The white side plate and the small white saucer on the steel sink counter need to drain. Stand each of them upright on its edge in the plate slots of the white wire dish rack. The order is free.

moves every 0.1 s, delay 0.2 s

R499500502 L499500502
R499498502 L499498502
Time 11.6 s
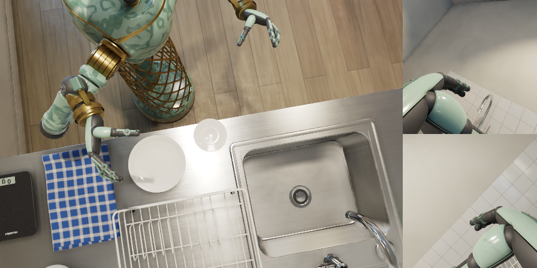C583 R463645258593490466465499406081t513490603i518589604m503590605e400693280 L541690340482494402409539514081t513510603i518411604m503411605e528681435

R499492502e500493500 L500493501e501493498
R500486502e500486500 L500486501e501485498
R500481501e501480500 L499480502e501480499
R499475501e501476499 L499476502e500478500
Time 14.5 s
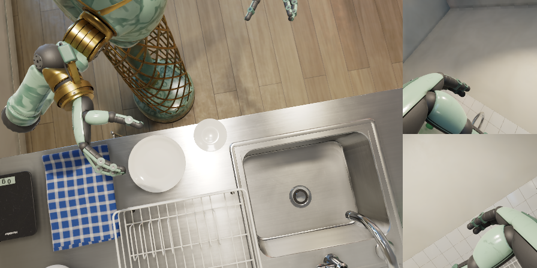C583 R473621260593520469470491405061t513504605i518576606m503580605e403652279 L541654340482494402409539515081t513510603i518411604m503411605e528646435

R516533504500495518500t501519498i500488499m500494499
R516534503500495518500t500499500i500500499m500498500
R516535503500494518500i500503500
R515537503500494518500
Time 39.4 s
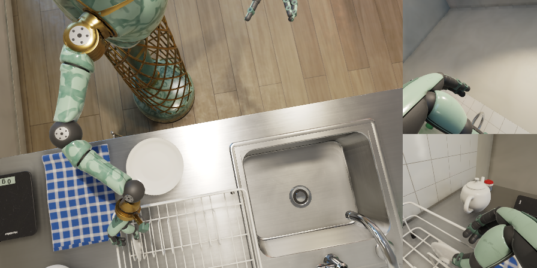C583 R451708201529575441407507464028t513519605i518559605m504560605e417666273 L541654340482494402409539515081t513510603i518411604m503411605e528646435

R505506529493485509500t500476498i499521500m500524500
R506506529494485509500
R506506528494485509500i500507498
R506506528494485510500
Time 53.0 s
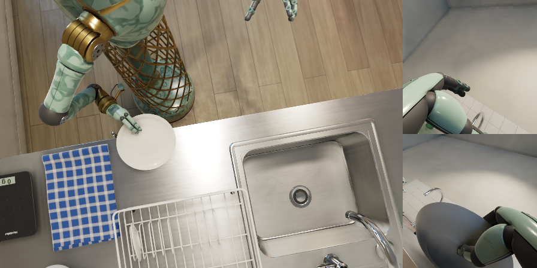C583 R449734284564546439534411469001t513532603i517546605m503546604e399691288 L541654340482494402409539515081t513510603i518411604m503411605e528645435

hold
hold
hold
R503490497500502496500t501515494
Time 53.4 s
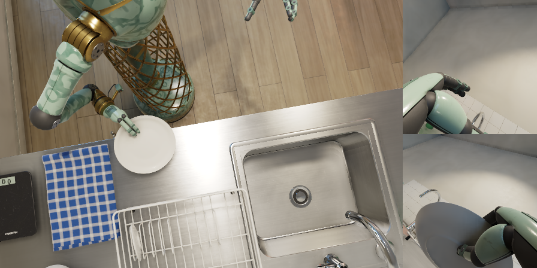C583 R449727281564546439534411469001t513532603i517546605m503546604e398685285 L541654340482494402409539515081t513510603i518411604m503411605e528645435

R507480491501505493500
R511472485501509490500t500514495i500489495
R514467481502511487500i500490495m501497499
R515465479502511486500
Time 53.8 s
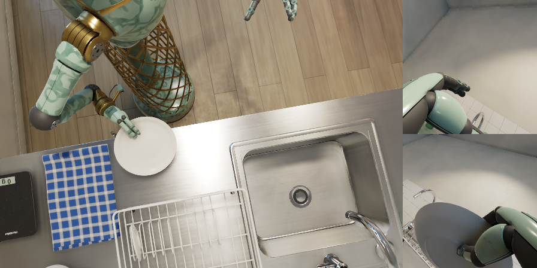C583 R451723279564544437528410466001t513532604i517545605m503545604e398683284 L541654340482494402409539515081t513510603i518411604m503411605e528645435

R514466478502512486500t501514495i499492496
R514468476502512485500
R514470475503512486500
R513473473504512486500
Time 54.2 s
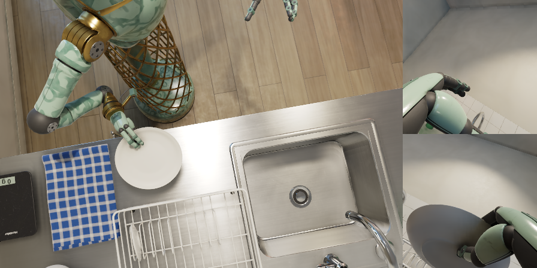C583 R458706267559533427501409459002t512531604i518544604m504546605e400678281 L541654340482494402409539515081t513510603i518411604m503411605e528645435

R513476470504511486500
R512479469505511487500e508505498
R512482468506512487500e510508497
R511484468507512488500e514509496
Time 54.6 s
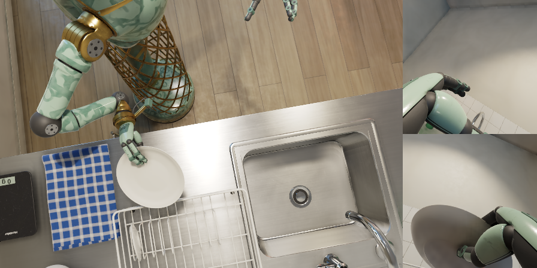C583 R464695253552527419475414455001t512531604i517544604m504545604e404678279 L541654340482494402409539515081t513510603i518411604m503411605e528645435

R511483468507512488500t503515494i500493497
R510484469507512488500
R509485470507512488500
R509486470508511488500
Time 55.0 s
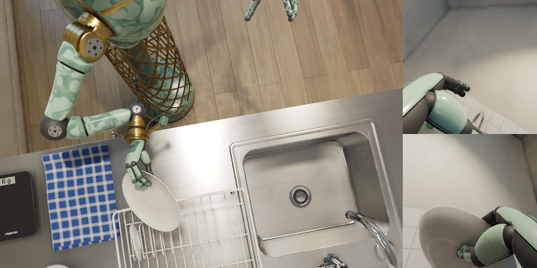C583 R468688238542528414452426453001t513531604i518545604m504544604e410681277 L541654340482494402409539515081t513510603i518411604m503411605e528646435

R509486471508511488500
R508486472508512489500t501514495i499490496m499500500e530500494
R507487472508512489500e532495494
R507487473508511489500e532493495
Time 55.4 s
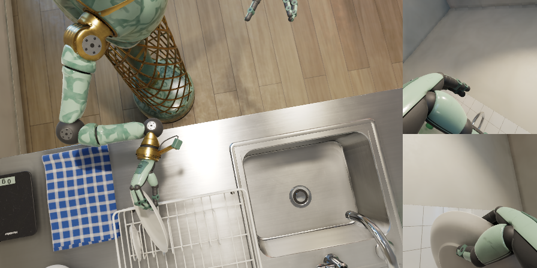C583 R472683226533532411434440454001t514531604i518546605m504544604e417684276 L541654340482494402409539515081t513510603i518411604m503411605e528646435

R506487474509511489500e533493497
R505486475509511489500e535489498
R504486477509511489500e535484499
R502486479508511489500t501514495i499489496m501498499e535481501
